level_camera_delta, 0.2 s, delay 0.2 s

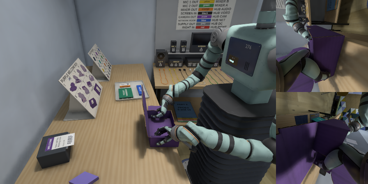R 80 566 728, -82 58 -1, 3 3 -100, 0, tips 14 31 103, 17 41 104, 4 42 103. L 84 555 530, -70 72 0, 2 1 -100, 30, tips 13 -19 105, 18 -64 106, 4 -59 105. Base. Camera 590, -1 48 88, 100 2 0

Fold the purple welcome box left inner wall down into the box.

R501505500500500498500t503526487i499481489m500492496 L500500500500500500499t500500499i500501500m500499501 B500500500
